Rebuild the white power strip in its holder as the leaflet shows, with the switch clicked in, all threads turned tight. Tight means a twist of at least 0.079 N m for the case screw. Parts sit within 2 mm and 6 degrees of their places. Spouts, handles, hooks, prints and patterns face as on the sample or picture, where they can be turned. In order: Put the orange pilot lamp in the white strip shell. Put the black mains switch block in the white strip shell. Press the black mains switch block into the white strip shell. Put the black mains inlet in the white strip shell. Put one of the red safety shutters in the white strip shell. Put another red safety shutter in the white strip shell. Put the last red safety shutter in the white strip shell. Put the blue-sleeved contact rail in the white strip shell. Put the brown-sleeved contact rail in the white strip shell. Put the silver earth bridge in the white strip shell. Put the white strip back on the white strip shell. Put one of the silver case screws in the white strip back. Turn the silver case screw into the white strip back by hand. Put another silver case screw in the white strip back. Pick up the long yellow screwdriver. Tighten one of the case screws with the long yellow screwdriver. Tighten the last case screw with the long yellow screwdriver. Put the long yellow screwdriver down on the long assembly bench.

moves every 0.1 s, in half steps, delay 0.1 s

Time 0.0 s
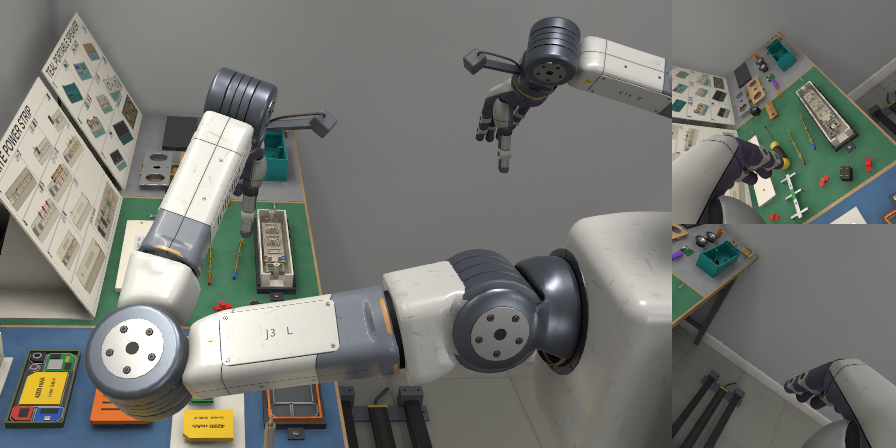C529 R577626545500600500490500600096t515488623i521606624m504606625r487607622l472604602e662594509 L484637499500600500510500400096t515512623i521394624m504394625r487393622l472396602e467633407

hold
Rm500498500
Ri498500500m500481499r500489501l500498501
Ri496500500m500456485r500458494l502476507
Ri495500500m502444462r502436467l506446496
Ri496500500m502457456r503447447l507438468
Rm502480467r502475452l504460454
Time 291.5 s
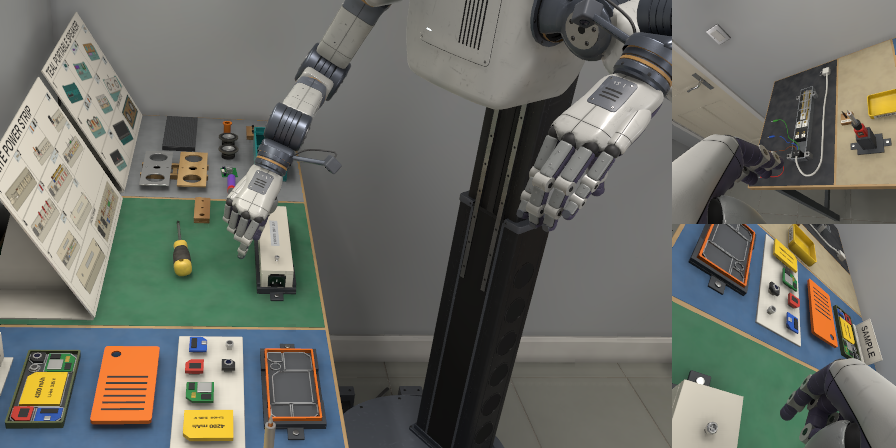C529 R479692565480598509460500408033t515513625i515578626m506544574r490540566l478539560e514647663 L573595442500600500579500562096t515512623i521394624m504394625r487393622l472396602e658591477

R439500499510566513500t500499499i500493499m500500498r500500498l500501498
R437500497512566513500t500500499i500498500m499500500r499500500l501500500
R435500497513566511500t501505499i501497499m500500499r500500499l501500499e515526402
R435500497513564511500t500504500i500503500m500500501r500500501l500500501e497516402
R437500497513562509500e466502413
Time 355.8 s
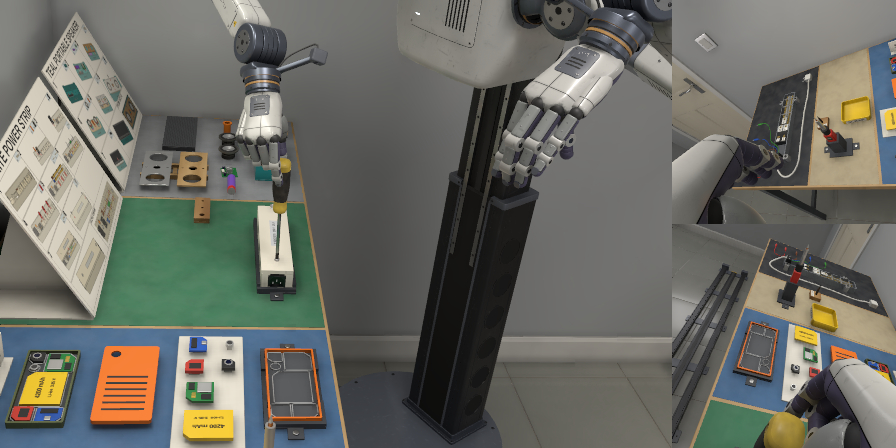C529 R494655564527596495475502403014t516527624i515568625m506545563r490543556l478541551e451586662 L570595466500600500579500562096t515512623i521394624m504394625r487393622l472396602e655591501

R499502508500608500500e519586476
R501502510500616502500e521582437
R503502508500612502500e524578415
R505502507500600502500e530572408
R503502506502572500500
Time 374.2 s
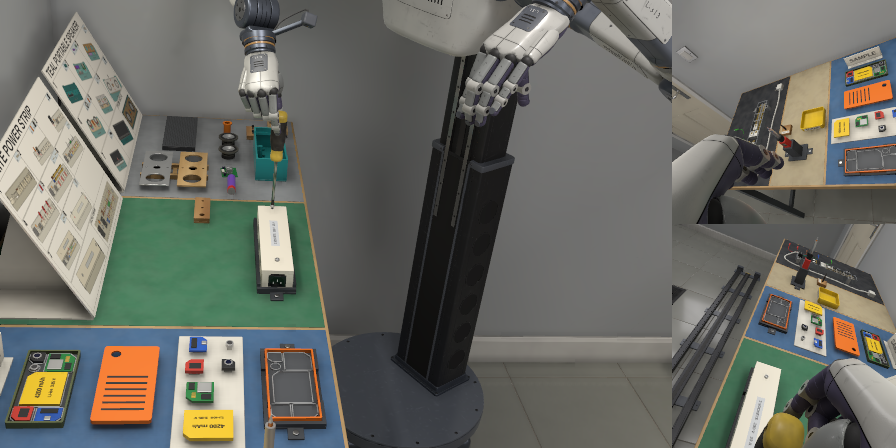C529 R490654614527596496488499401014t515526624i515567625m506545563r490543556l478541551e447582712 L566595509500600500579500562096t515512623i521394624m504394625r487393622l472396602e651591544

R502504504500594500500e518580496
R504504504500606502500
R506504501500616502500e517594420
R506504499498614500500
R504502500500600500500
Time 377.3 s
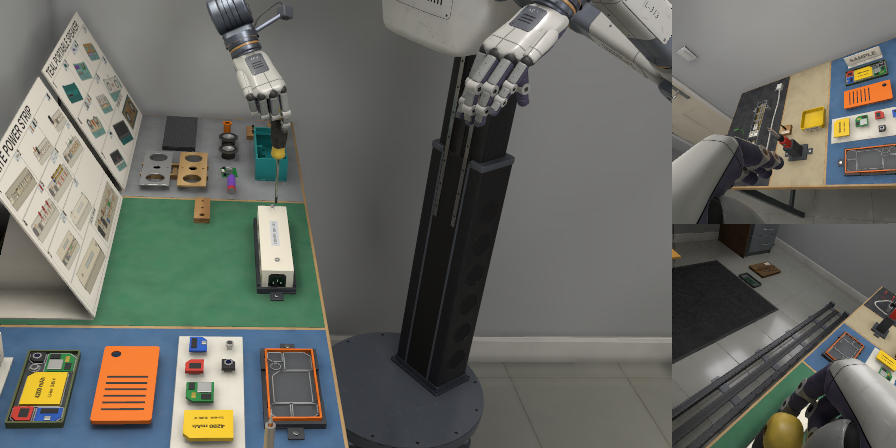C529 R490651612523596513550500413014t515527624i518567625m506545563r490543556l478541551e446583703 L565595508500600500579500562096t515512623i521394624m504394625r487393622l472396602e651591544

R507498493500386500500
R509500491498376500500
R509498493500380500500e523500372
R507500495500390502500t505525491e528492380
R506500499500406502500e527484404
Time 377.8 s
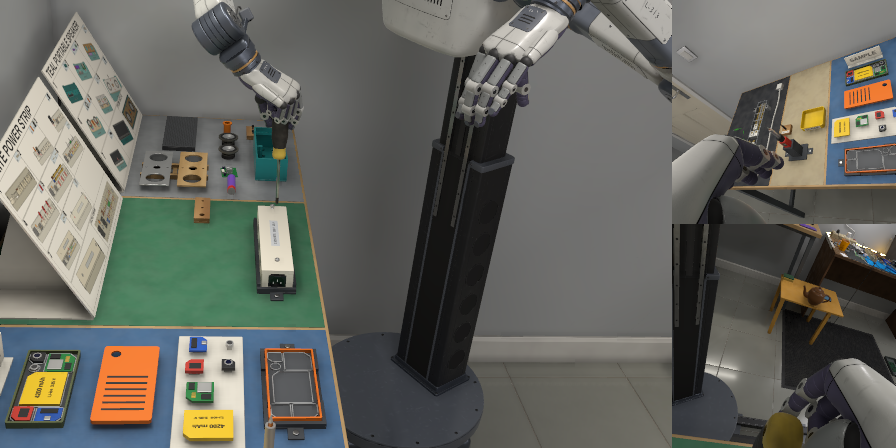C529 R491651611501596526600499497014t515527624i518567625m506545563r490543556l478541551e451589672 L565595508500600500579500562096t515512623i521394624m504394625r487393622l472396602e651591544

R504500502500432502500
R500498502500458500500e513484458
hold
R498500500500494500500
hold
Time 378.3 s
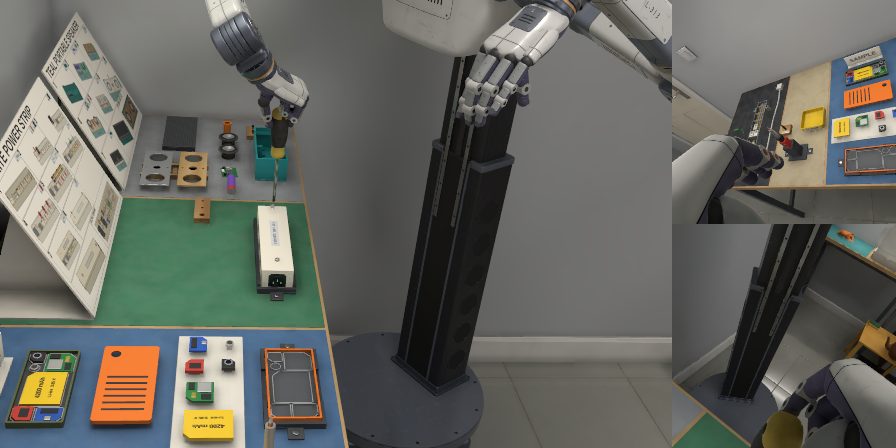C529 R491651611492597525595500531014t517527624i518567625m506545563r490543556l478541551e454586663 L565595508500600500579500562096t515512623i521394624m504394625r487393622l472396602e651591544

R500500500500500502500
hold
hold
R500500498498500498500
R500500496496500496500
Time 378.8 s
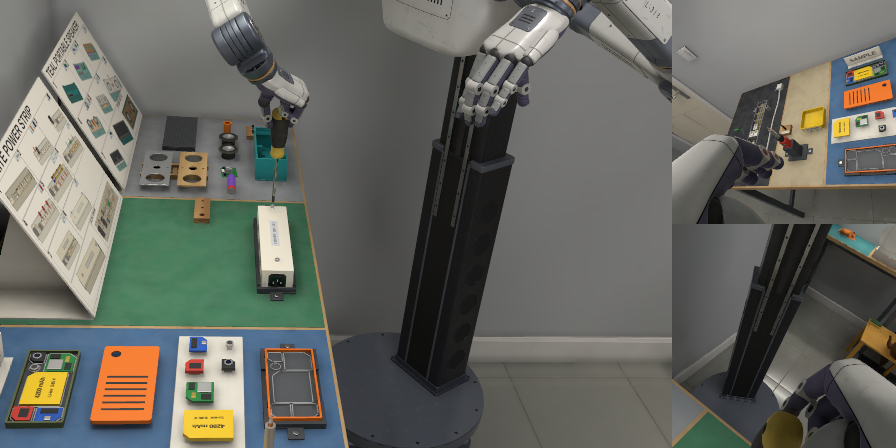C529 R491651611492597525595500531014t517527624i518567625m506545563r490543556l478541551e454586663 L566595508500600500579500562096t515512623i521394624m504394625r487393622l472396602e651591544

R498500498496500496500
hold
R500500500
hold
hold
R498500504
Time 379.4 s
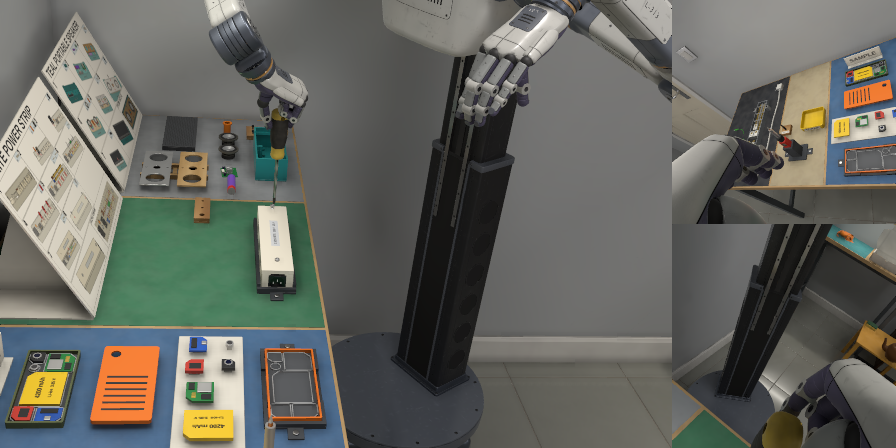C529 R491651610493597523595499531014t517527624i518567625m506545563r490543556l478541551e453587664 L566595508500600500579500562096t515512623i521394624m504394625r487393622l472396602e651591544

R497500510
R496502515
R497506512
R499510508t504525492
R500514502500502500500
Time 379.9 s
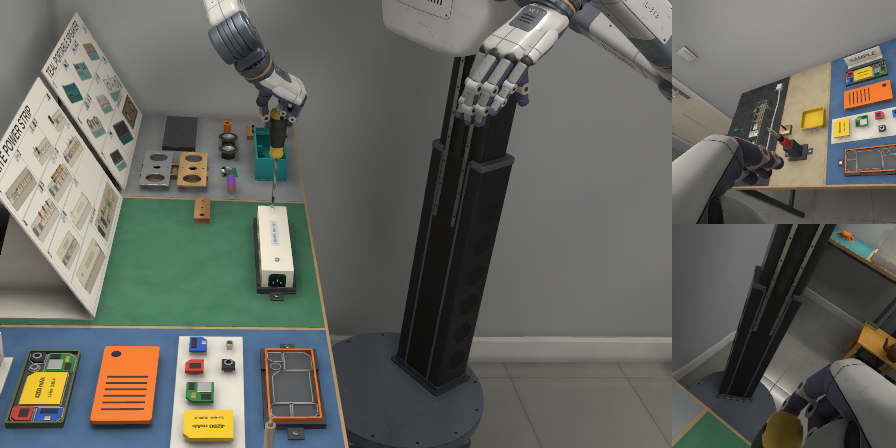C529 R490652613493597523595499531014t517526624i518567625m506545563r490543556l478541551e453587666 L565595509500600500579500562096t515512623i521394624m504394625r487393622l472396602e651591544

R498512500500510500500
R498508498500522500500
R496504500500546500500
R496504500500572500500e480504567
R492502503500598500500
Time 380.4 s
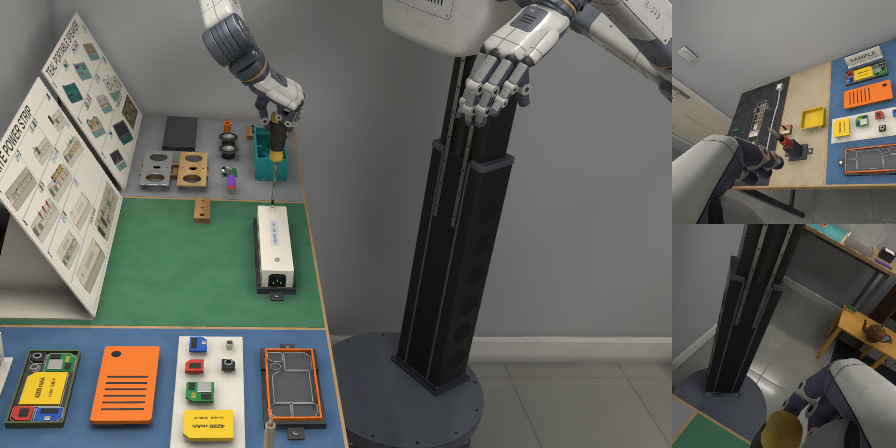C529 R490654612500597524600500504014t519526624i518567625m506545563r490543556l478541551e450589673 L566595508500600500579500562096t515512623i521394624m504394625r487393622l472396602e651591544

R493502505498614500500e475498618
R491502505498624500500e481492629
R493502505498626500500e488482624
R495502505500610498500e494472601
R499502506500590498500e496462573
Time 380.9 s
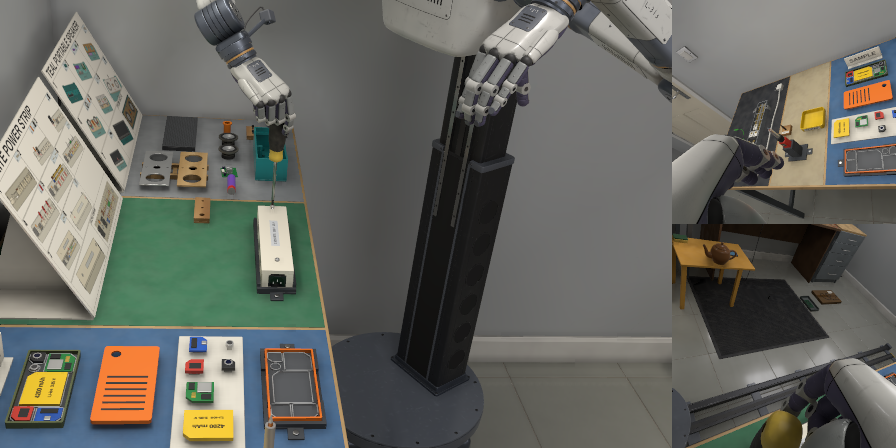C529 R489654613519597514561500421014t519526624i518567625m506545563r490543556l478541551e446586700 L566595509500600500579500562096t515512623i521394624m504394625r487393622l472396602e651591544

R498502504500578500500
R498502504500574500500e500460532
R500502504500568500500
R501502506500564500500
R503502506500562500500
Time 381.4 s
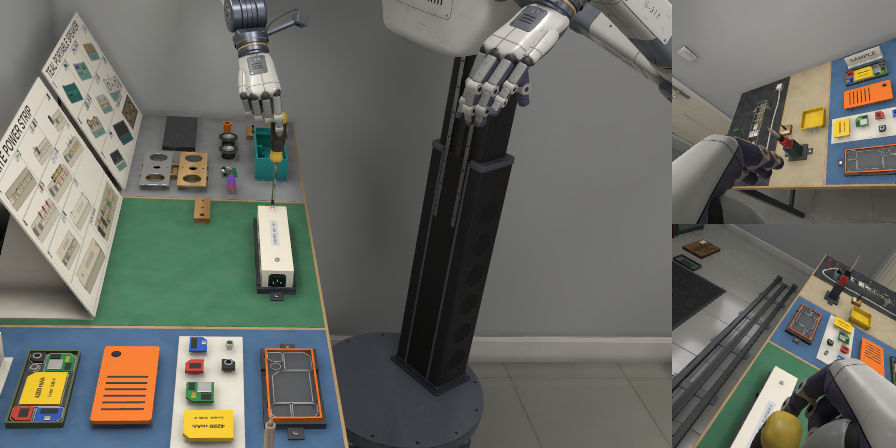C529 R489654613524597501506500400014t519526624i518567625m506545563r490543556l478541551e446580709 L566595508500600500579500562096t515512623i521394624m504394625r487393622l472396602e651591544

R501504506500570500500
R500504504500584502500
R500502504500596502500
R502502504500610500500e517588458
R504502504500618500500
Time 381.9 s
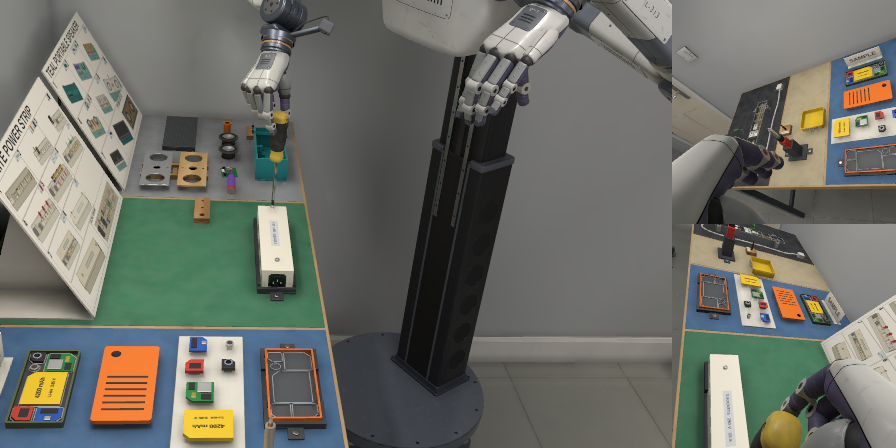C529 R489654614520597487447499415014t519526624i518567625m506545563r490543556l478541551e449593713 L566595509500600500579500562096t515512623i521394624m504394625r487393622l472396602e651591544

R504502502500616500500e524588393
R506502501502600502500
R504502502502574502500
R506502501502548502500t501525491
R502502502502524500500
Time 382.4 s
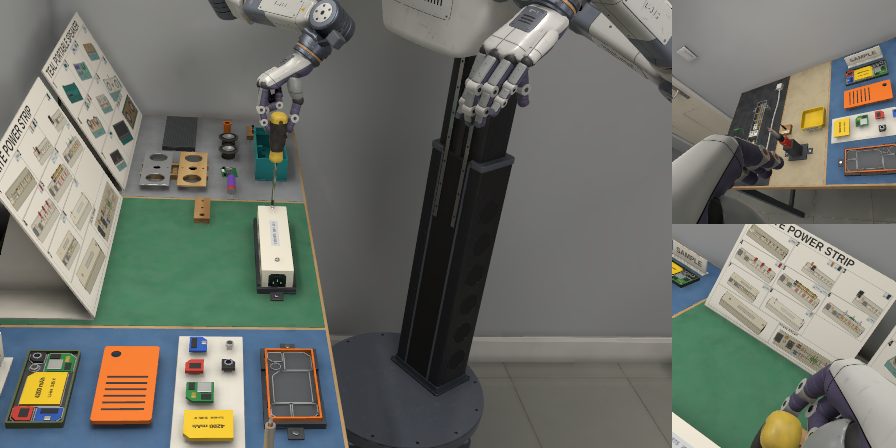C529 R489654614503597476402499482014t519526624i518567625m506545563r490543556l478541551e456614691 L566595508500600500579500562096t515512623i521394624m504394625r487393622l472396602e651591543

hold
R498502502502502500500
hold
hold
R500496500
R500490500500498500500
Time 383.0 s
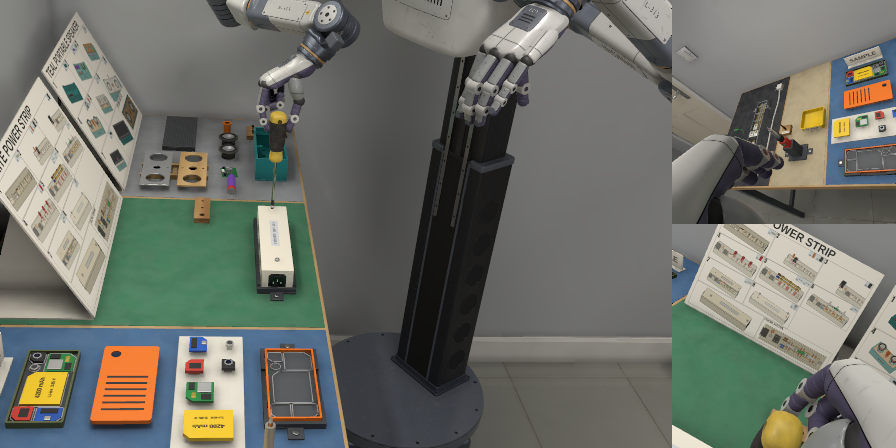C529 R489654614502597476401499486014t518526624i518567625m506545563r490543556l478541551e457615689 L565595508500600500579500562096t515512623i521394624m504394625r487393622l472396602e651591544

R500486498500488500500
R500484498500474500500e480468522
R498490498500448500500e472450554
R496494496500422500500e468434584
R496500496500398500500
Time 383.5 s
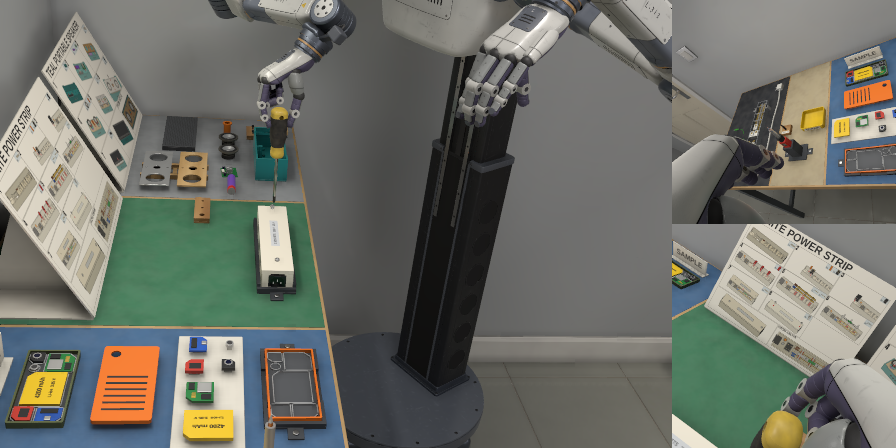C529 R490651614506597477405499469014t518526624i518567625m506545563r490543556l478541551e454609693 L566595508500600500579500562096t515512623i521394624m504394625r487393622l472396602e651591544

R495500495500384498500e476410603
R495500495500386498500
R497496492500392498500
R499496490498406498500
R499496490498420498500e484420480
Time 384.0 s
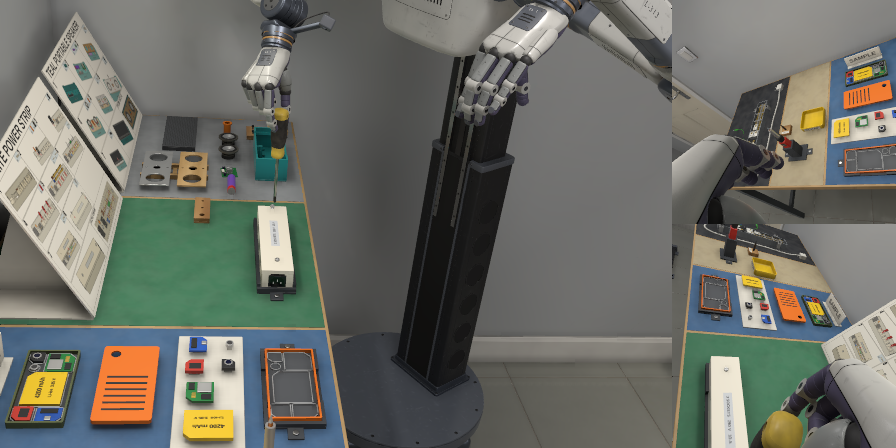C529 R489652613522597494471500404014t518526624i518567625m506545563r490543556l478541551e448587712 L565594509500600500579500562096t515512623i521394624m504394625r487393622l472396602e651591544

R499498492498430498500
R499498494498434500500
R499500494500434500500
R499500494500434500500e499522470
R501498494500430500500e503556473
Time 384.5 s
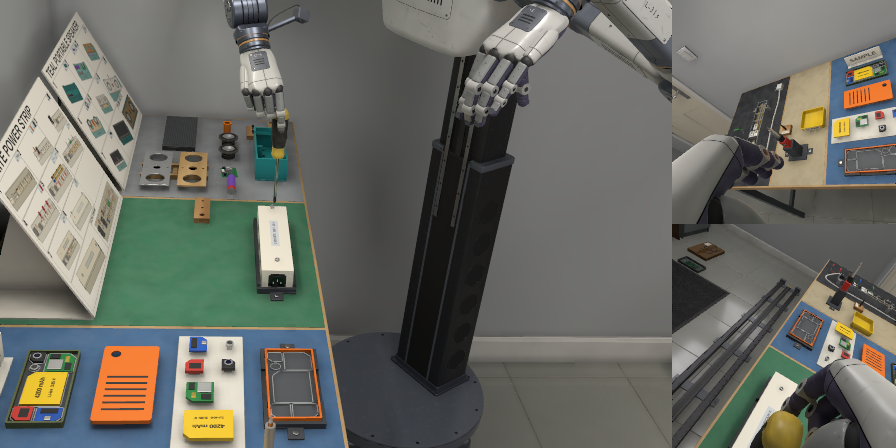C529 R489651612522597505523500403014t518526624i518567625m506545563r490543556l478541551e446576705 L565595508500600500579500562096t515512623i521394624m504394625r487393622l472396602e651591544

R505500495500424498500e508574461
R505498493500408498500
R507500493500390498500
R509498491500378500500
R509500491500376500500e521502371
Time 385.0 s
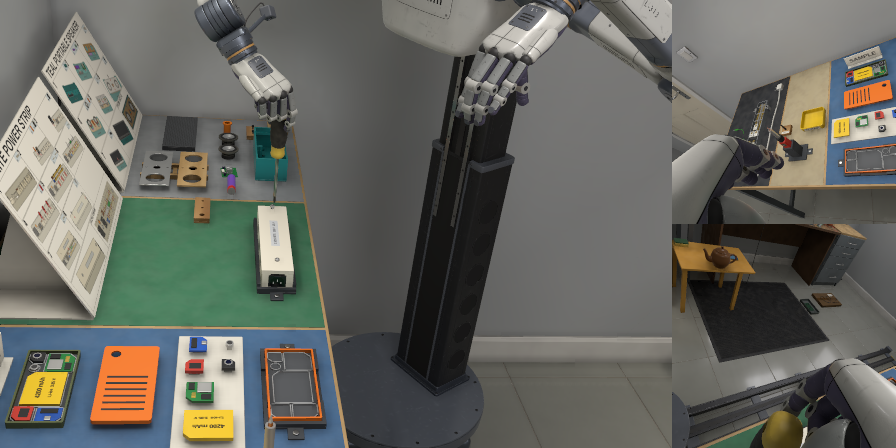C529 R490651611513597520586499449014t518526624i518567625m506545563r490543556l478541551e448590686 L565594509500600500579500562096t515512623i521394624m504394625r487393622l472396602e651591544

R509500493500386500500e526494380
R506500497500402502500e527490402
R504500502500432502500
R502500502500456502500
R498500502500480500500
